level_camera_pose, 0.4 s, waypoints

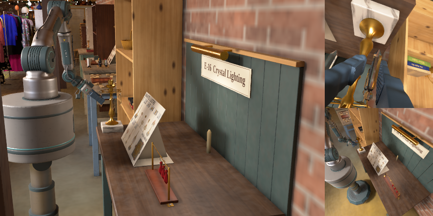R -366 506 2220, 71 68 20, -26 -1 96, 25. Base. Camera 681, 0 24 97, 100 0 0
R409626805571568520474499596025 B500500500

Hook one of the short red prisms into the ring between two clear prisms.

R400627803571568520473499596025
